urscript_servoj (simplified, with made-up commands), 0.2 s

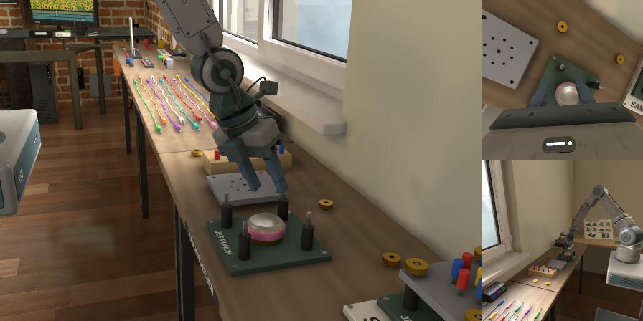R joints 34 40 18 115 -27 4 -31, 580 -149 92, 41 1 -91, 52 -82 23, 52. Torso joints 528. Base. Camera 327 -883 428, 25 90 -35, 96 -26 2
servoj([0.5881, 0.6931, 0.3088, 2.0122, -0.4673, 0.0783, -0.5344])
rq_move(135)
set_torso([0.528])
set_base([0.000, 0.000, 0.0000])

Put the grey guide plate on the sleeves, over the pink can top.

servoj([0.4792, 0.6617, 0.1932, 2.1248, -0.5111, -0.1365, -0.5750])
set_base([0.000, 0.000, -0.0001])
